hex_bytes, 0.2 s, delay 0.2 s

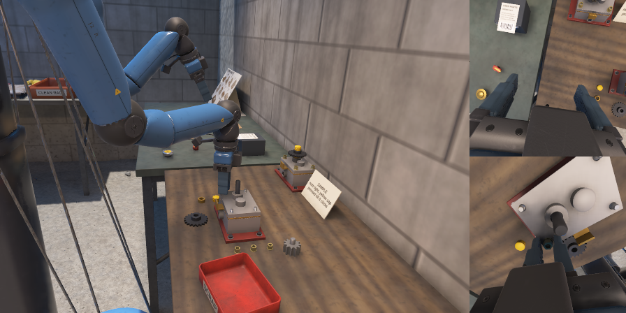R -12 429 854, 0 100 0, -16 0 -99, 21. L -97 200 1137, 38 89 25, 25 16 -95, 94. Base. Camera 517, 2 36 93, 100 -4 0

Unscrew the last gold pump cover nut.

7FD80580481580DD9DC67800800800800800800000800800800
